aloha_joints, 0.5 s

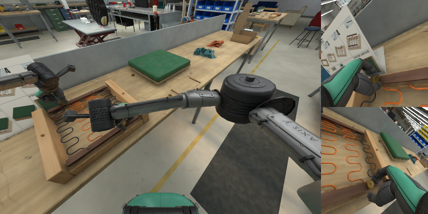R joints 92 0 -94 101 44 -94 99, 419 152 82, 3 0 -100, 100 2 3, 34, tips 15 23 124, 24 71 125, 6 71 125, -10 40 66, -21 39 59. L joints 110 70 -114 91 54 -78 95, 547 504 80, 0 3 -100, -40 -92 -3, 16, tips 19 -32 124, 24 -62 126, 6 -62 125, -10 -40 59, -21 -40 54. Torso joints 217. Base. Head 0 38. Camera 153 1 466, 68 0 -73, 0 -100 0
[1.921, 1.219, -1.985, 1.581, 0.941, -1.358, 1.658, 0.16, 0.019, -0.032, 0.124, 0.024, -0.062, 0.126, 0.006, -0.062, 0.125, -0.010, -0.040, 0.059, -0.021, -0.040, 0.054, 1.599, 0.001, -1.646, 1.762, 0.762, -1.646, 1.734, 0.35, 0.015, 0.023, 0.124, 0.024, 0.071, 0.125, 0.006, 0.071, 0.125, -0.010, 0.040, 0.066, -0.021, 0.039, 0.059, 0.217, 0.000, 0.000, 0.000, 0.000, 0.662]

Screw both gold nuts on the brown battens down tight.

[1.923, 1.273, -1.977, 1.623, 0.920, -1.267, 1.526, 0.00, 0.013, -0.056, 0.115, 0.022, -0.047, 0.121, 0.006, -0.052, 0.121, -0.010, -0.042, 0.056, -0.021, -0.041, 0.052, 1.599, 0.002, -1.646, 1.764, 0.762, -1.646, 1.735, 0.35, 0.015, 0.023, 0.124, 0.024, 0.072, 0.126, 0.006, 0.071, 0.125, -0.010, 0.040, 0.066, -0.021, 0.039, 0.059, 0.217, 0.000, 0.000, -0.001, 0.000, 0.662]
